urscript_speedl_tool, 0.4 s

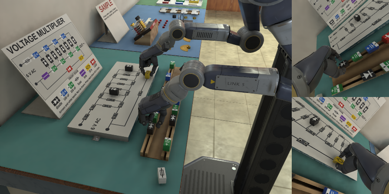R 9 540 976, -2 100 -1, -97 -1 24, 8, tips 15 30 124, 15 61 125, 7 45 63, -10 42 56, -22 42 50. L 19 529 613, 0 100 0, 97 0 -24, 17, tips 15 -25 124, 15 -69 125, 7 -44 74, -10 -40 66, -21 -39 59. Base. Camera 583, 0 57 82, 100 0 0

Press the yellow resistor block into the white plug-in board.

speedl(in_tool([0.000, -0.001, -0.053, 0.00, 0.00, 0.00]), a=5) # right
rq_move(203) # right
set_thumb([0.000, -0.028, 0.001]) # right
set_index([0.000, 0.033, 0.001]) # right
set_middle([0.000, 0.001, 0.004]) # right
set_ring([0.001, -0.001, 0.003]) # right
set_little([-0.001, -0.003, 0.003]) # right
speedl(in_tool([0.000, -0.002, 0.038, 0.00, 0.00, 0.00]), a=5) # left
rq_move(229) # left
set_thumb([-0.001, -0.007, 0.000]) # left
set_index([0.000, 0.013, 0.000]) # left
set_middle([0.000, 0.000, 0.000]) # left
set_ring([0.000, 0.000, 0.000]) # left
set_little([0.000, 0.000, 0.000]) # left
set_base([0.000, 0.000, 0.000])
